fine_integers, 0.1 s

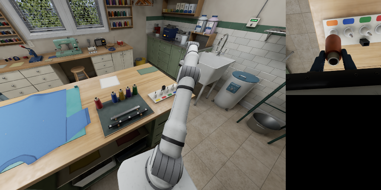R 608 -477 1089, 10 2 -99, -17 98 0, 39. Base. Camera 2 122 1531, 69 -25 -68, -34 -94 0
60798,-47674,108854,-2654,30278,190,3919,0,0,0

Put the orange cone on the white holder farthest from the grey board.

60797,-47653,108885,-2649,30279,190,3451,22,0,0
